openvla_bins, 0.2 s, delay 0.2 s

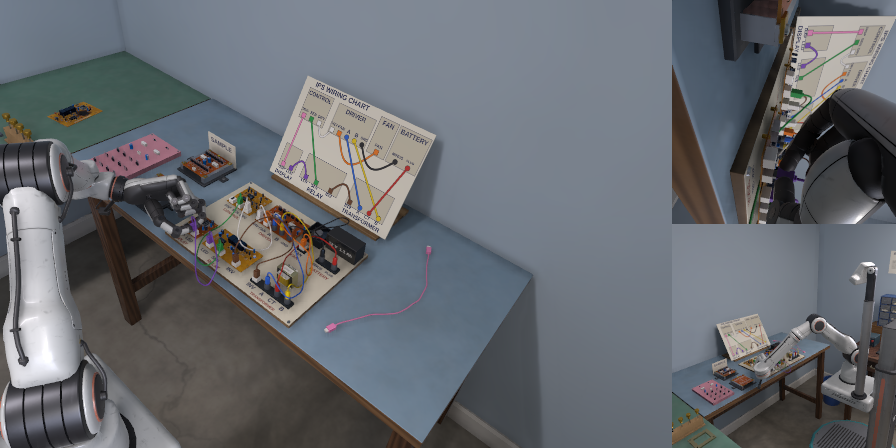R -357 14 1218, 68 73 -3, 64 -57 52, 0, tips 23 53 154, 26 80 156, 9 64 89, -15 61 80, -31 59 72. Base. Camera 1719, 11 -74 -66

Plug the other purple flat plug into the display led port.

128 129 129 127 126 126 0 128 128 128 128 128 128 128 128 128 128 128 128 128 128 128 128 128 128
